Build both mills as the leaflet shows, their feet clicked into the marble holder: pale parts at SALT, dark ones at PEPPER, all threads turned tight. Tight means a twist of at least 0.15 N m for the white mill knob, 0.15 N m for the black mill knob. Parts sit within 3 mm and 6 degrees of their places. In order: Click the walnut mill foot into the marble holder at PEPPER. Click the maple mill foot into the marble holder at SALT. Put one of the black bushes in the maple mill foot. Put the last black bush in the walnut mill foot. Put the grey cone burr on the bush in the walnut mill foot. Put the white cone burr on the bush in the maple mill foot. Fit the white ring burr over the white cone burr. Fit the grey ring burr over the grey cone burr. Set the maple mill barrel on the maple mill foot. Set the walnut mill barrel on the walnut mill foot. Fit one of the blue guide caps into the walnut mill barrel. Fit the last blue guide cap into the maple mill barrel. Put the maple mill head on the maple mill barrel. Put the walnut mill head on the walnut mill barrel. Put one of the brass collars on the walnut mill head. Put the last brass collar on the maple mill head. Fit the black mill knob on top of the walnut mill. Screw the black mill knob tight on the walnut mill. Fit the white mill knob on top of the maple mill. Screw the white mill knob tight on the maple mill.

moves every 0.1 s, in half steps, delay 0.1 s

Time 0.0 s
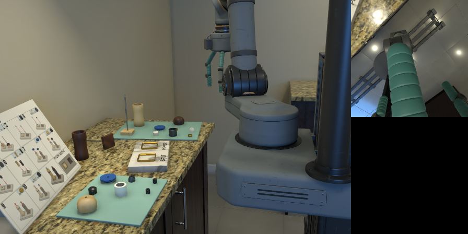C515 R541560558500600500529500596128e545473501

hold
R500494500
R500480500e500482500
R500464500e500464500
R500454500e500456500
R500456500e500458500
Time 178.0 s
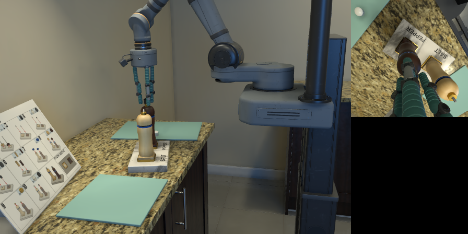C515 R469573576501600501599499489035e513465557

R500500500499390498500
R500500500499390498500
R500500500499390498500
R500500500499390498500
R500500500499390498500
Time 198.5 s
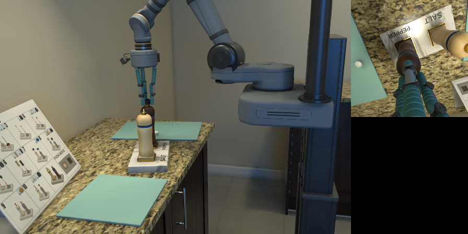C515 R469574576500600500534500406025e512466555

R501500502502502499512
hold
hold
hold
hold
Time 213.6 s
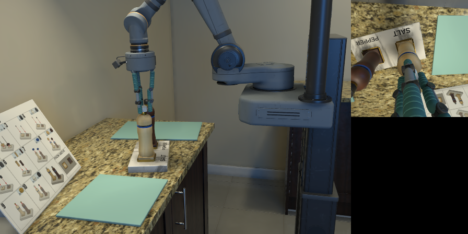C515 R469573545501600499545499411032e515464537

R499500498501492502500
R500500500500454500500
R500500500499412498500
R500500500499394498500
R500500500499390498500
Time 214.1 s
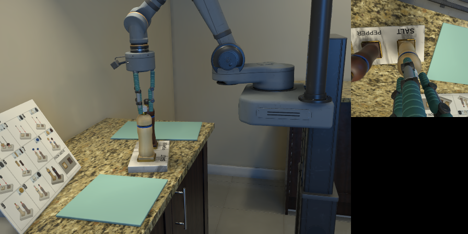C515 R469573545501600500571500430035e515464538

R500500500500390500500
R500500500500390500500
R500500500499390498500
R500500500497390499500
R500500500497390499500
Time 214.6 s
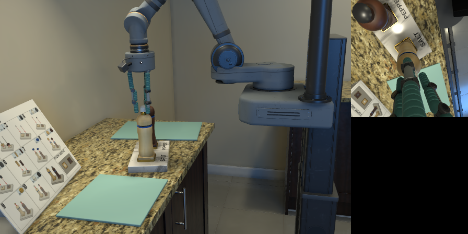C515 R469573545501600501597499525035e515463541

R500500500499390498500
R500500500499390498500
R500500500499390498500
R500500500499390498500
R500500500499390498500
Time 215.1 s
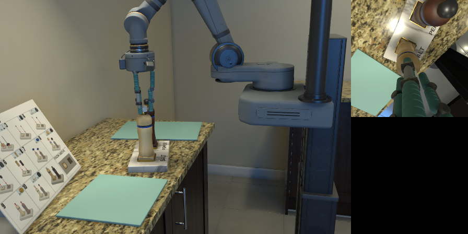C515 R469573545501600501527499596036e515464545

R500500500497388499500
R498500501497390499500
R498500501499390498500
R500500500500390500500
R500500500500390500500
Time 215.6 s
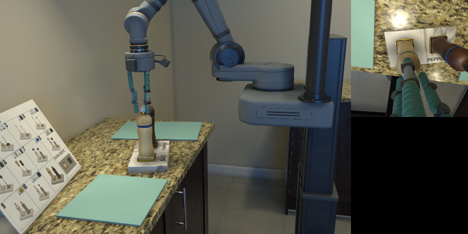C515 R468573545501600501431500572036e515464549

R500500500499396498479
R500500500499432498500
R500500500500470500500
hold
R500500500500498500500
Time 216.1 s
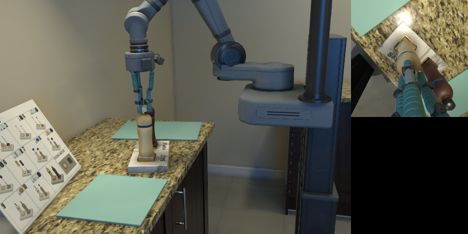C515 R469573545501600501400501507025e516465551

hold
hold
R500500500500546500500
R500500500500592500500
R500500500500610500500
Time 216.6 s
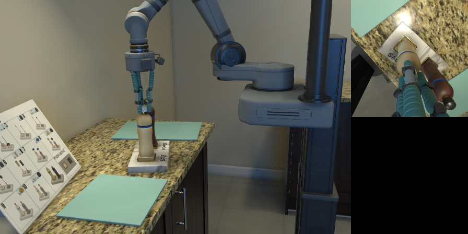C515 R469573545501600501402500519024e516464550

R500500500500612500500
R500500500501612502500
R500500500501610502500
R500500500501610502500
R500500500501610502500
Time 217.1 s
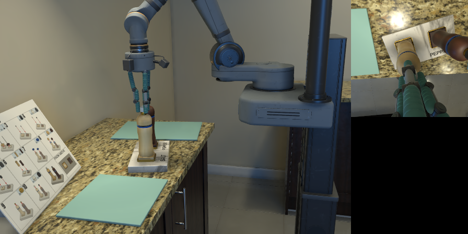C515 R469573545501600500467500594024e515464548

R498500501501610502500
R498500501501610502500
R498500501501610502500
R498500501503610501500
R498500501503610501500
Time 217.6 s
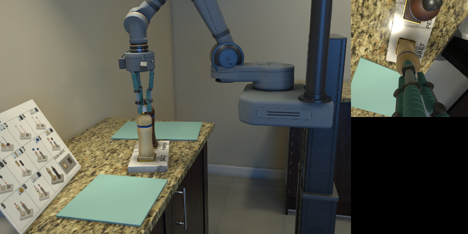C515 R469573545501600499564500577024e515464544

R498500501503610501500
R499500503503610501500
R499500503503610501500
R501500502504610500500
R501500502504610500500
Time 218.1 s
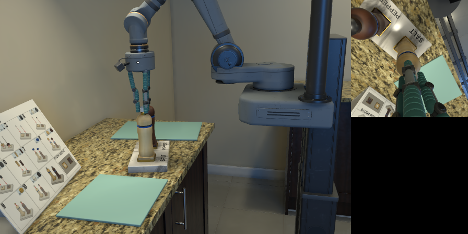C515 R469573545501600499599499484024e515464541

R501500502504610500500
R501500502504612500500
R501500502504612500500
R501500502502602499511
R501500502502564499500
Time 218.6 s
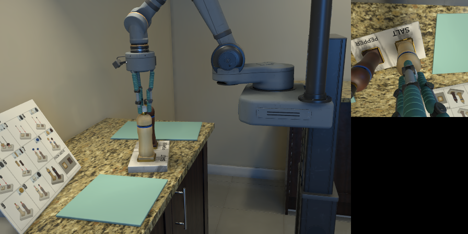C515 R468573545500600499536499407024e515464537

hold
hold
R499500498502492499500
R499500498502454499500
R500500500500412500500
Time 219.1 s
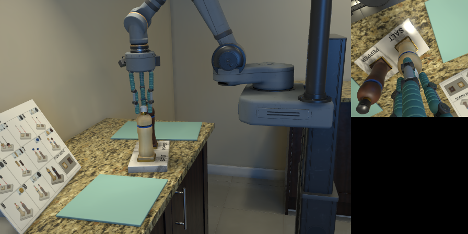C515 R469573545501600500510500401035e515464536

R501500502500392500500
R501500502499390498500
R500500500499390498500
R499500498499390498500
R500500500497390499500
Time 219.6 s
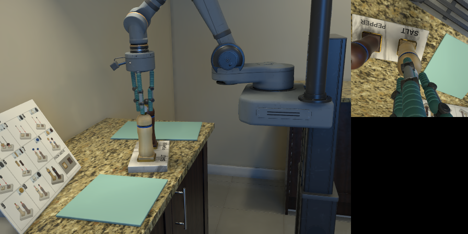C515 R469573545501600501586500450035e515464538

R500500500497390499500
R500500500497390499500
R500500500499390498500
R500500500500390500500
R500500500500390500500
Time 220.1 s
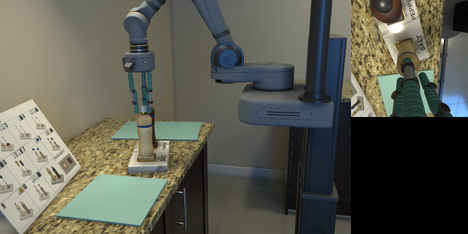C515 R469573545501600501587499549035e515463542

R500500500499390498500
R500500500499390498500
R500500500497390499500
R500500500499390498500
R500500500499390498500
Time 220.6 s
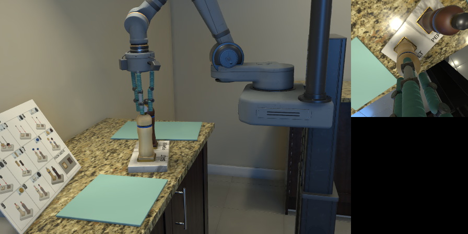C515 R469573545500600501502499600035e515464546

R500502500499392498500
R498502501499390498500
R498500501499390498500
R500498500499390498500
R502500499499396498479
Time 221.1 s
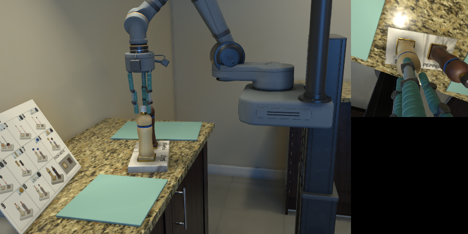C515 R468573545501600501415500553035e515464549

R500500500498430501500
R500500500498470501500
R500500500500492500500
hold
hold
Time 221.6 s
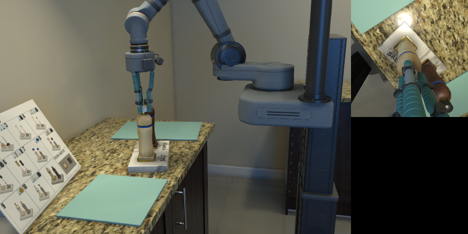C515 R469573545501600500400501502025e516465551

R500500500500546500500
R500500500500592500500
R500500500500610500500
R500500500501610502500
R500500500501610502500
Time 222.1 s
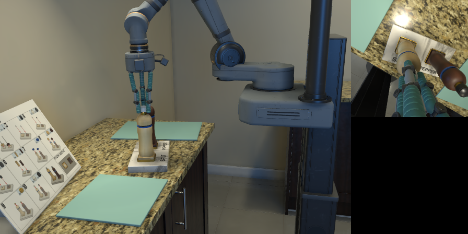C515 R469573545501600500416501554024e515464549

R500500500501610502500
R500500500501610502500
R498500501501612502500
R498500501501610502500
R498500501503610501500
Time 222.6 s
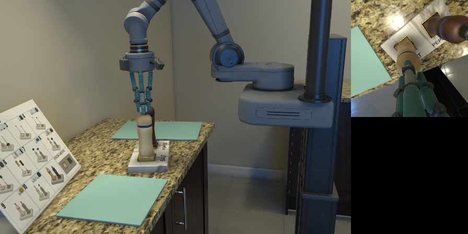C515 R469573545501600500504500600024e515464546

R498500501503610501500
R498500501503610501500
R498500501503610501500
R501500502503610501500
R501500502503610501500
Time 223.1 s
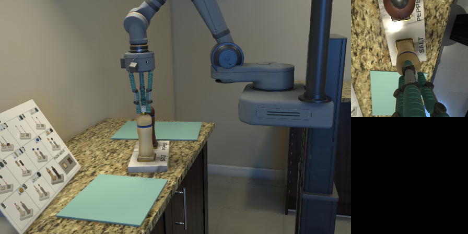C515 R469573545501600499588499548024e515464543

R499500503504610500500
R501500502504610500500
R501500502504610500500
R501500502504612500500
R501500502504612500500
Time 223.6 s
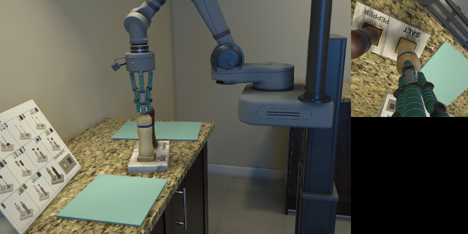C515 R468573545500600499586499449024e515464539

R501500502502610499500
R501500502502602499511
R501500502503564498500
R501500502502522499500
hold
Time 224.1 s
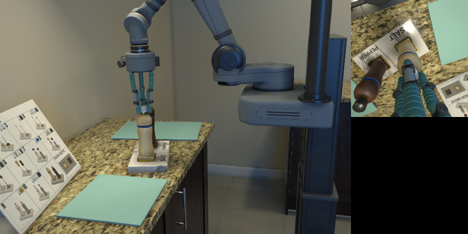C515 R469573545501600500513500401033e514464536

R499500498500492500500
R499500498500454500500
R500500500500412500500
R500500500500392500500
R500500500499390498500
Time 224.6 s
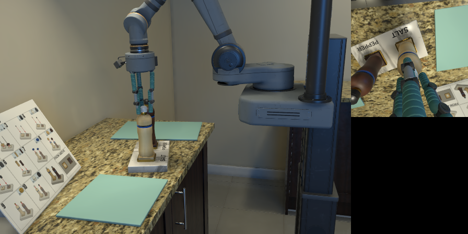C515 R469573545501600500544500410035e515464536

R500500500499390498500
R500500500499390498500
R500500500499390498500
R500500500497390499500
R500500500497390499500
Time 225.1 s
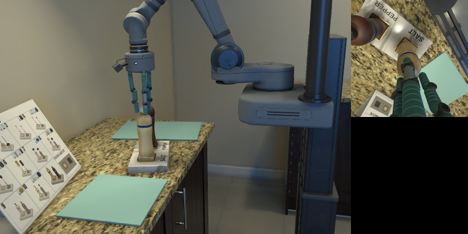C515 R469573545501600501600499492035e514464540

R500500500498390501500
R500500500500390500500
R500500500499390498500
R500500500499390498500
R498500501499390498500
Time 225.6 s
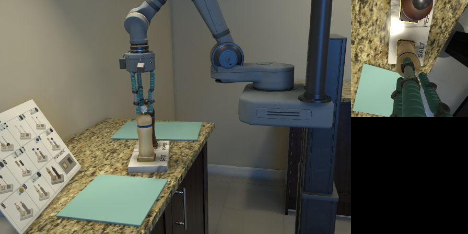C515 R469573545501600501557499582035e515464544

R500500500499390498500
R500500500499390498500
R500500500499390498500
R500500500499390498500
R500500500497390499500
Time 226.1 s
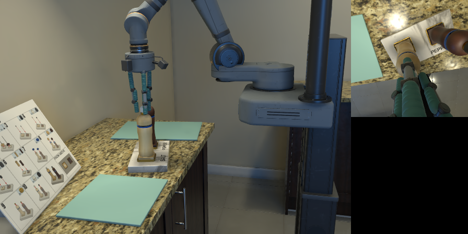C515 R469573545501600501459499591035e515464547

R500500500497390499500
R500500500499390498500
R500500500500396500479
R500500500500432500500
R500500500500470500500
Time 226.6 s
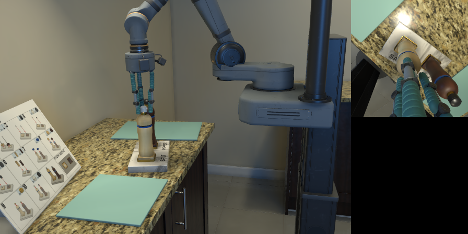C515 R469573545501600501401500512035e515464550

hold
R498500501500498500500
hold
hold
hold
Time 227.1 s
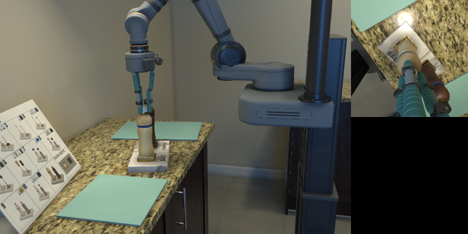C515 R469573545501600500400501498024e515465551

hold
R498500501500546500500
R498500501500592500500
R498500501500610500500
R498500501501612502500
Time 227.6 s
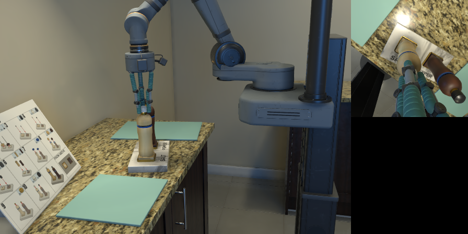C515 R469573545501600500409501541024e515464550

R500500500501612502500
R498500501501610502500
R498500501501610502500
R501500502503610501500
R501500502503610501500
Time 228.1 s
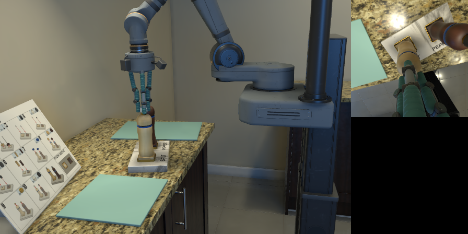C515 R469573545501600499489501599024e515464547

R501500502503610501500
R501500502503610501500
R501500502503610501500
R501500502503610501500
R501500502502610499500
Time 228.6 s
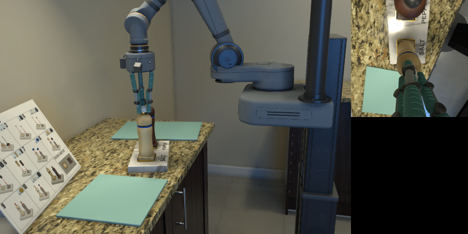C515 R469573545500600499580500560024e515463544

R501500502502610499500
R501500502503610498500
R501500502502610499500
R501500502502610499500
R501500502502610499500
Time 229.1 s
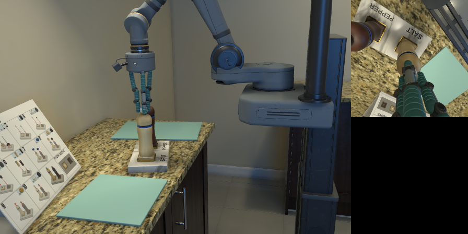C515 R469573545500600500592500462024e515463540

R501500502502610499500
R501500502502612499500
R501500502502604499511
R501500502502564499500
R500500500502522499500
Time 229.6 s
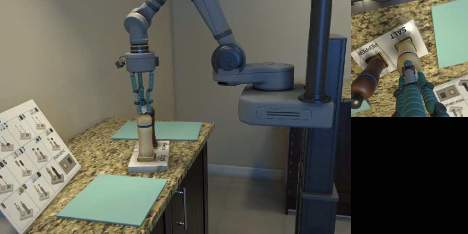C515 R469574545500600500520500402027e515464536

hold
R499500498500492500500
R500500500500454500500
R500500500500412500500
R500500500499392498500
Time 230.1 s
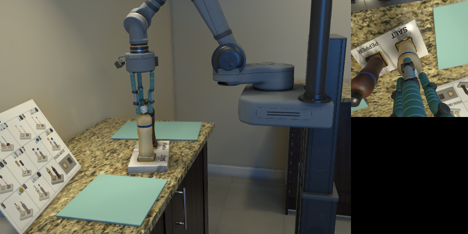C515 R469574545501600501538500408035e514464536

R500500500499390498500
R500500500499390498500
R500500500499390498500
R500500500497390499500
R500500500497390499500
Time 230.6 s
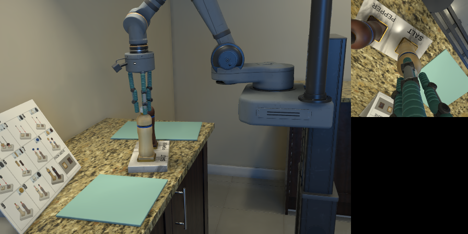C515 R468573545501600501599499486035e514464539

R500500500498390501500
R500500500500390500500
R500500500499390498500
R500500500499390498500
R500500500497390499500
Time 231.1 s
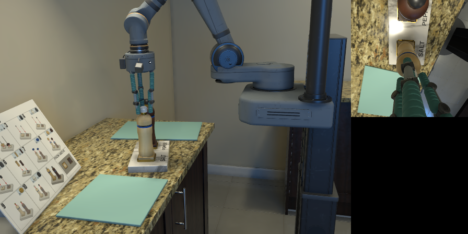C515 R469573545501600501562499578035e515464543

R500500500499390498500
R500500500499390498500
R500500500499390498500
R500500500499390498500
R500500500499390498500
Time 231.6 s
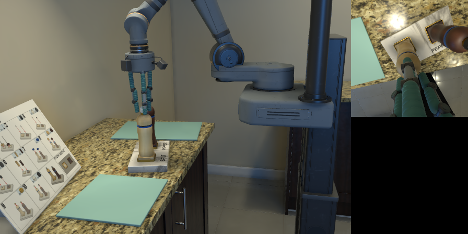C515 R469573545501600501464499593035e515464546

R500500500497390499500
R498500501497390499500
R498500501500390500500
R500500500500396500479
R500500500500432500500
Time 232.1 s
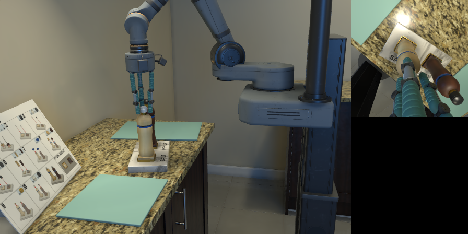C515 R469573545500600501402500517035e515464550

R500500500499470498500
R500500500500490500500
R500500500500498500500
hold
hold
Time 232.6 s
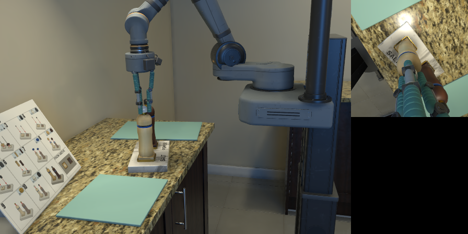C515 R469574545500600500400500494025e515465551

R501500502500548500500
R501500502500592500500
R500500500502610499500
R501500502500610500500
R501500502500610500500
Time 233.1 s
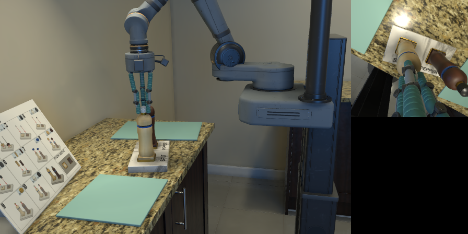C515 R469574545501600500417500556024e515464549

R500500500502610499500
R500500500502610499500
R501500502502610499500
R501500502502612499500
R500500500503610501500
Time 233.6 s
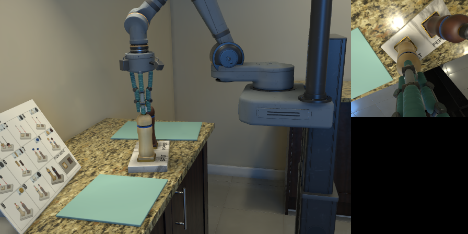C515 R469574545501600500506500600024e515464546

R500500500503610501500
R500500500500610500500
R500500500500610500500
R500500500501610502500
R500500500501610502500
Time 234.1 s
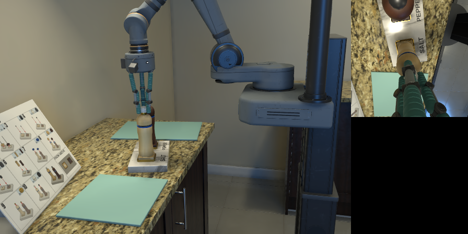C515 R469574545501600500589499546024e515464543

R500500500503610501500
R500500500503610501500
R500500500501612502500
R500500500501610502500
R500500500503610501500
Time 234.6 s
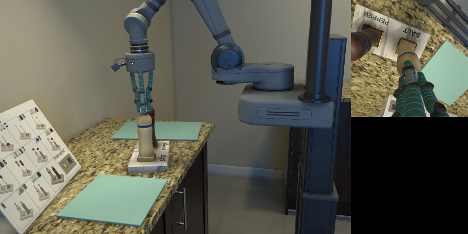C515 R469574545501600500584499446024e514464539

R500500500503610501500
R501500502503602501511
R499500503503564501500
R498500501503524501500
R500500500
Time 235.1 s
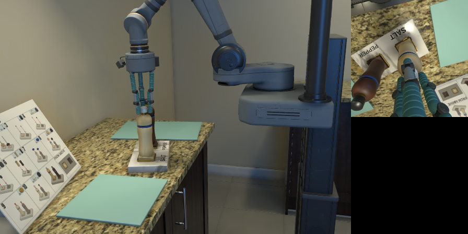C515 R469574545501600500520500402035e514464536

R500500500500492500500
R500500500500452500500
R500500500499412498500
R500500500499394498500
R500500500500390500500
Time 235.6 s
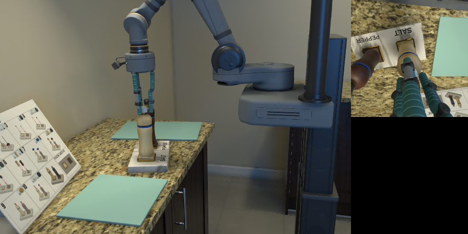C515 R469574545501600500559500420035e514464537

R500500500500388500500
R500500500499390498500
R500500500499390498500
R500500500497390499500
R500500500497390499500
